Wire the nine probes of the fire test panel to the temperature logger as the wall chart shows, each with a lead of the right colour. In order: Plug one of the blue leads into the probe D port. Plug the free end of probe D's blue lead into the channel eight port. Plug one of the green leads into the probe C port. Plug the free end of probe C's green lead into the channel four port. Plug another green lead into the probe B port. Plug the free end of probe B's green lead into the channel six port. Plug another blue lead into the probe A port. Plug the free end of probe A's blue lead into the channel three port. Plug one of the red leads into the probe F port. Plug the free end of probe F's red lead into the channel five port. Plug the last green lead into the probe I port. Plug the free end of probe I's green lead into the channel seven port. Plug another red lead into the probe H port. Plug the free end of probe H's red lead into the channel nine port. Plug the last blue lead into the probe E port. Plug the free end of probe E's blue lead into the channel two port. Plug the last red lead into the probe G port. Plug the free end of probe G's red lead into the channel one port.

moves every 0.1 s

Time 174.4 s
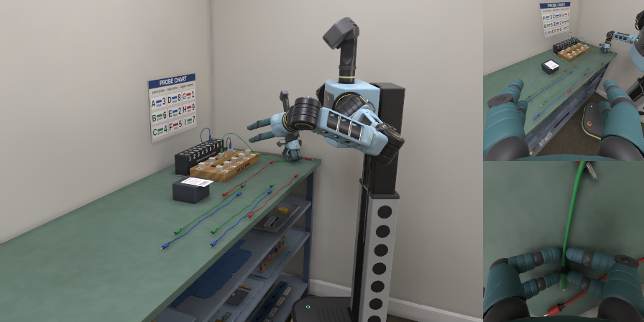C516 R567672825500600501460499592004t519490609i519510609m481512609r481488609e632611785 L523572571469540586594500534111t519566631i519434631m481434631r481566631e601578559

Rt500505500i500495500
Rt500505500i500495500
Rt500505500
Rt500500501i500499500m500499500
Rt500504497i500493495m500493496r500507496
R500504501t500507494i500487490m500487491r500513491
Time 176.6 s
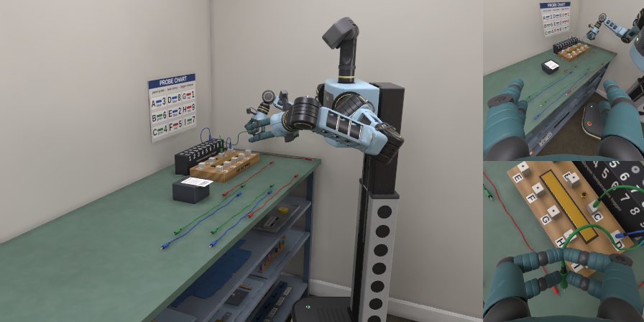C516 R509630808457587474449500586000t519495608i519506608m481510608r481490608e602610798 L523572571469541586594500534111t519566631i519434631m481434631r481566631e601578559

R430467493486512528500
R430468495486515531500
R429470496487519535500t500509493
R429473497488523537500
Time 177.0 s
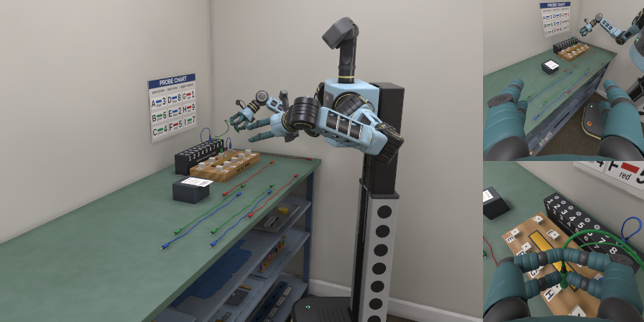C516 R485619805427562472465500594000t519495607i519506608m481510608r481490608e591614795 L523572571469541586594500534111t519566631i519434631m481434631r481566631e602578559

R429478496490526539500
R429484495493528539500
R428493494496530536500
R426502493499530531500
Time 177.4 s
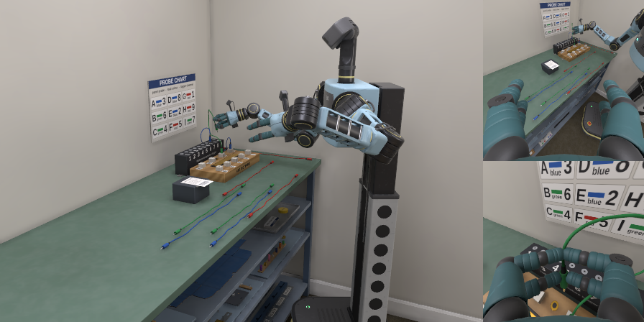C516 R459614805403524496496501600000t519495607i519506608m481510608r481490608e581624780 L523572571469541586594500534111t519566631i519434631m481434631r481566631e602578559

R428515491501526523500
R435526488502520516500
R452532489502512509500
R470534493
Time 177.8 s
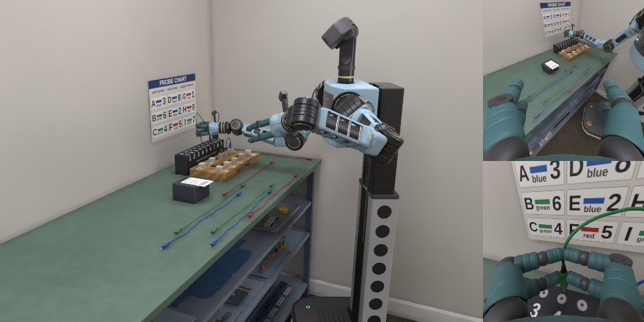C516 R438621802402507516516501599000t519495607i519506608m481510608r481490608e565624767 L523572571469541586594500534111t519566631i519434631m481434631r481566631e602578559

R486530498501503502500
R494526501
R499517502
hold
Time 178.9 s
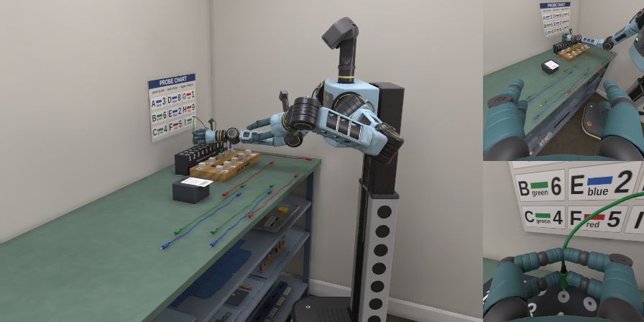C516 R436630802402505518518500598000t519495607i519506608m481510608r481490608e563621772 L523572571469540586594500534111t519566631i519434631m481434631r481566631e602578559

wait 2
R502501500
R503503500
R503505499
R502506499
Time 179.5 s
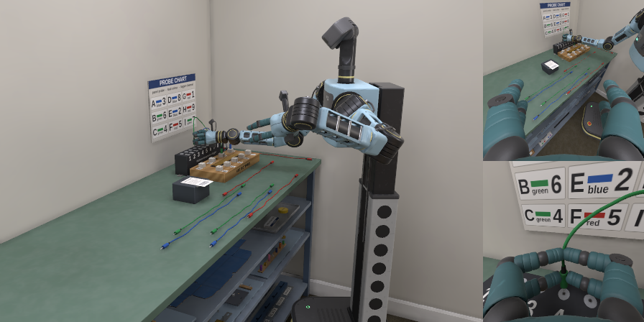C516 R436631801402505518518500598000t519495607i519506608m481510608r481490608e564621772 L523572571469540586594500534111t519566631i519434631m481434631r481566631e602578559

R502506500
R501506501
R501507500
R501506501
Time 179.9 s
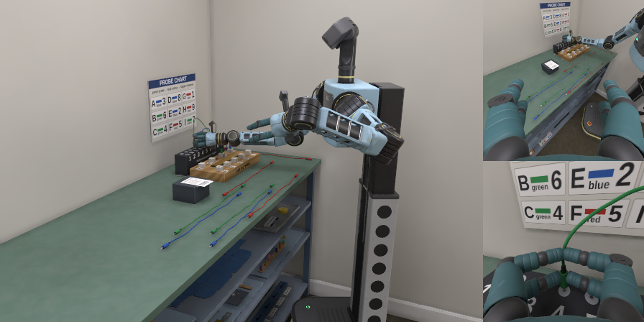C516 R436633801402505518518500598000t519495607i519506608m481510608r481490608e564620774 L523572571469540586594500534111t519566631i519434631m481434631r481566631e602578559

R502508500
R501509501
R501510501
R501510501
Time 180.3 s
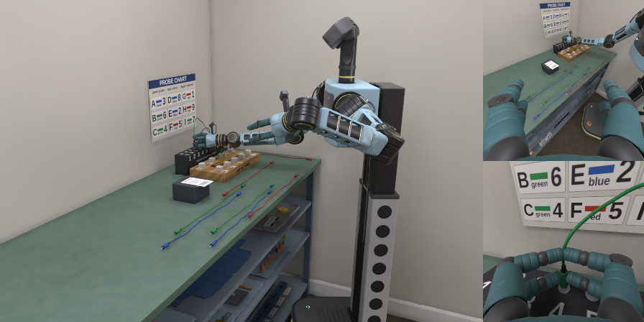C516 R436634801402505518518500598000t519495607i519506608m481510608r481490608e564618777 L523572571469540586594500534111t519566631i519434631m481434631r481566631e602578559

R501511500
hold
hold
R500504501
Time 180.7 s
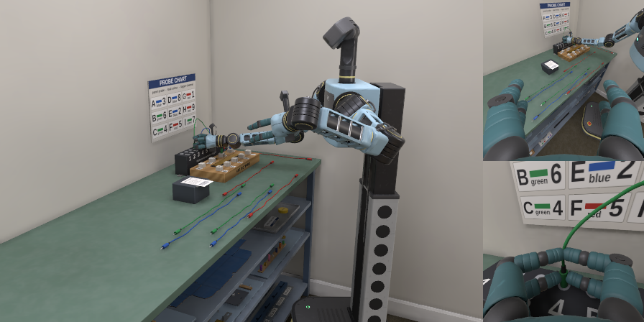C516 R436636801402505518518500598000t519495607i519506608m481510608r481490608e564617778 L523572571469540586594500534111t519566631i519434631m481434631r481566631e602578559

R501502501
R501500501
R501498501
hold
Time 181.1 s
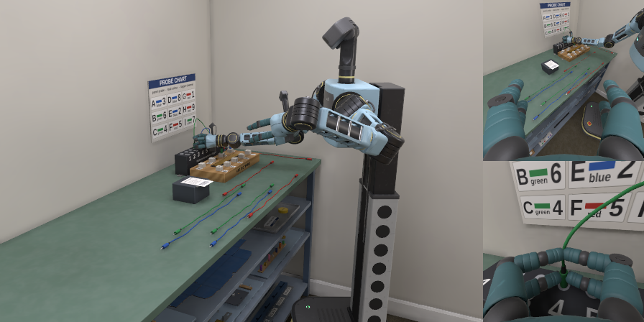C516 R436636801402506518518500598000t519495607i519506608m481510608r481490608e564618777 L523572571469540586594500534111t519566631i519434631m481434631r481566631e602578559

hold
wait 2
Rt500507494i500488489m500487489r500513489
R501499500t500499498i500497495m500495495r500505495
Rt500490501i500508500m500504500r500495500
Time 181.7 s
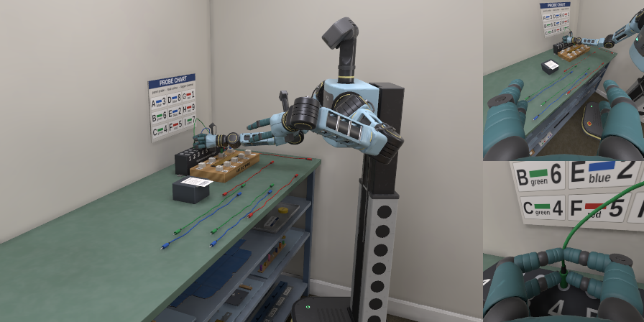C516 R436635801402506518518500598000t519495607i519506608m481511608r481490608e564619777 L523572571469540586594500534111t519566631i519434631m481434631r481566631e602578559

Rt500488502i500513501m500508501r500492501
Rt500487502i500514502m500508501r500491501
Rt500493502i500509502m500507502
Rt500498501i500503501m500503501r500497501
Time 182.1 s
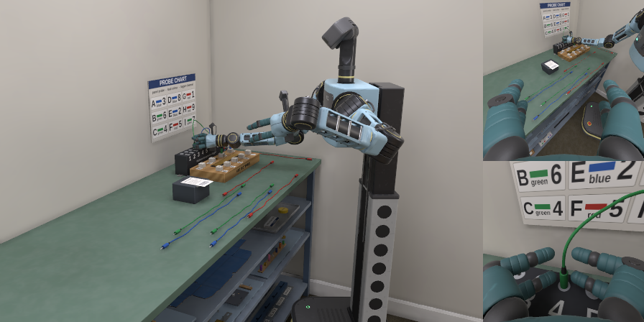C516 R436635801402505518518500598022t519481609i519519609m481518609r481482609e564619777 L523572571469540586594500534111t519566631i519434631m481434631r481566631e602578559

hold
R504499500m500499500r500501500
R509496498
R516493496
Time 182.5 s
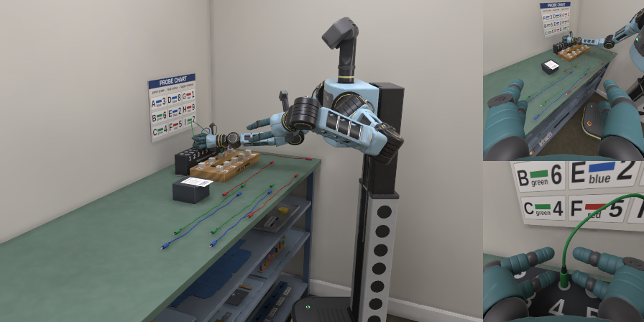C516 R437635801402506518518500598021t519482610i519519609m481519609r481481609e565620775 L523572571469541586594500534111t519566631i519434631m481434631r481566631e602578559

R521489496
R526486496
R530480496
R530475496500499500500
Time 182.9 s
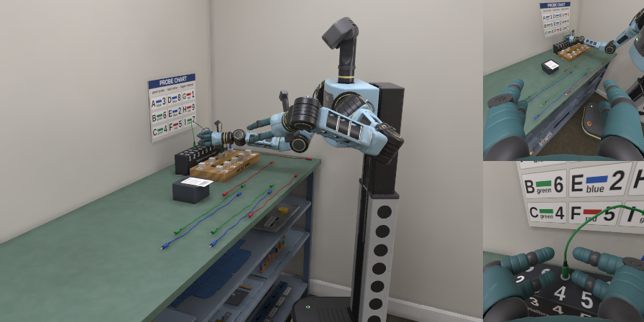C516 R445631799402506518518500598021t519482610i519519609m481518609r481481609e571628765 L523572571469540586594500534111t519566631i519434631m481434631r481566631e602578559

R527470497500496500500
R522470494500489499500
R519475489500481497500
R521484479500472495500
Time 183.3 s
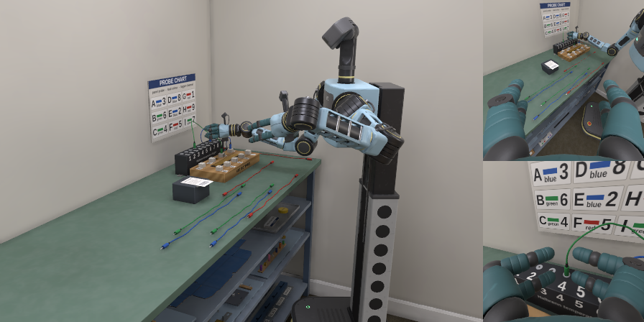C516 R453622797401508508508500600021t519482610i519519609m481518609r481482609e578630765 L523572571469540586594500533111t519566631i519434631m481434631r481566631e602578559

R527492467500465493500e526485549
R534498455501461492500
R539502446502459492500
R541506441504459489500
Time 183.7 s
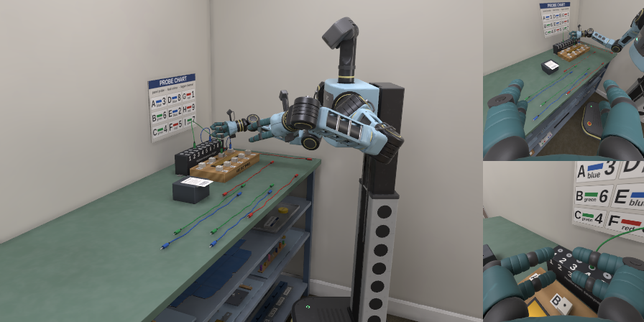C516 R463620783406517469469500595021t519482610i519519609m481518609r481482609e587626779 L523572571469540586594500533111t519566631i519434631m481434631r481566631e602578559

R540509440509461483500
R538513441515463477500
R536517443521466473500
R536520445526469472500
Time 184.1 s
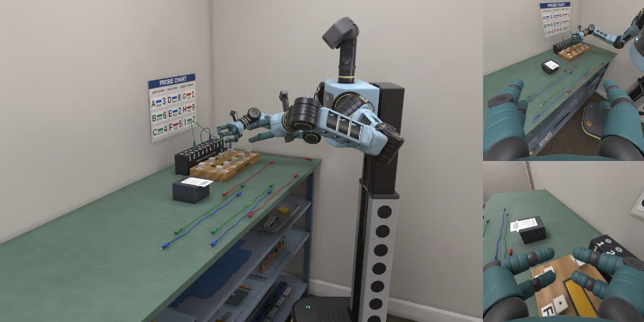C516 R476625762433542439432498574021t519482610i519519609m481518609r481482609e587619788 L523572571469540586594500534111t519566631i519434631m481434631r481566631e602578559

R536521446530472473500
R537524447533476473500
R537527448536481474500
R536531450539486475500
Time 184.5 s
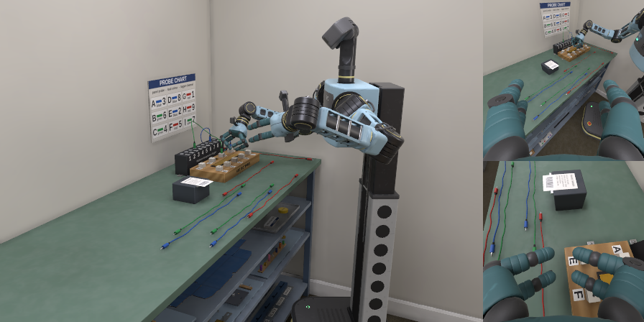C516 R489634744468579447414499551021t519482610i519519609m481518609r481482609e577611794 L523572571469541586594500534111t519566631i519434631m481434631r481566631e602578559

R535534451541489477500
R532535456539493480500
R528536463534496483500
R521533473526498488500
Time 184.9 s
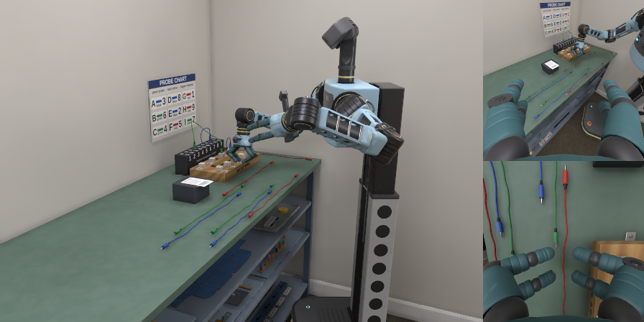C516 R500647729494599486409500542021t519482610i519519609m481518609r481482609e561611784 L523572571469541586594500534111t519566631i519434631m481434631r481566631e602578559

R514528483
R508519492
R504511498
R502504500500500500500
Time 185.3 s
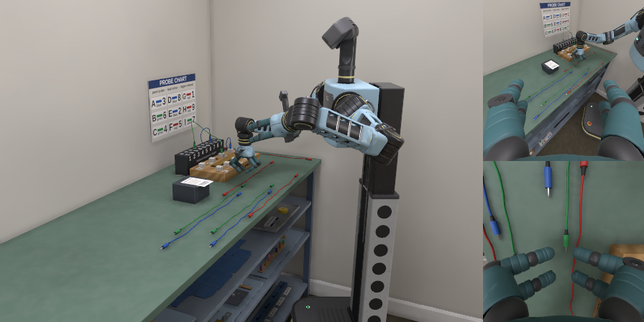C516 R504654725500600500409500541021t519482610i519519609m481518609r481482609e558613778 L523572571469540586594500534111t519566631i519434631m481434631r481566631e602578559

hold
hold
R498505497t500506499i500495500m500495500r500505500
R495512493
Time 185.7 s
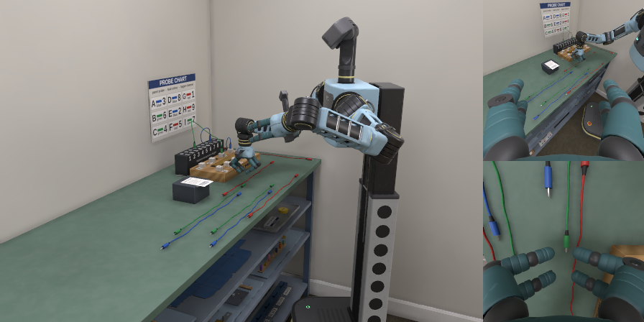C516 R504655725500600500409500541021t519482610i519519609m481518609r481482609e558613777 L523572571469540586594500534111t519566631i519434631m481434631r481566631e602578559

R491521487500501500500i500495500m500495500r500505500
R488527484500502500500t500501499i500498499m500498499r500501499
R490529486t500503498i500494497m500494497r500505497
R493528490500501501500t500501500i500498499m500498499r500502499
